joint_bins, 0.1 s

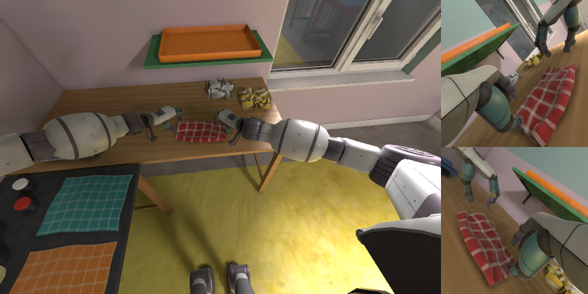R joints 54 45 -74 104 5 -34 55, 707 -77 101, 40 13 -91, 77 48 41, 41, tips 21 27 153, 30 89 154, 6 89 154. L joints 74 51 -96 90 33 -4 35, 755 164 100, 36 -23 -90, -62 66 -42, 42, tips 22 -27 153, 30 -89 155, 6 -89 155. Torso joints 559. Base. Head -6 54. Camera 114 -7 749, 58 -6 -81, -10 -100 0

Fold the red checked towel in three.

138 129 119 125 141 134 118 101 128 128 128 128 128 128 128 128 128 145 122 104 123 141 140 123 101 128 128 128 128 128 128 128 128 128 128 128 128 128 128 128
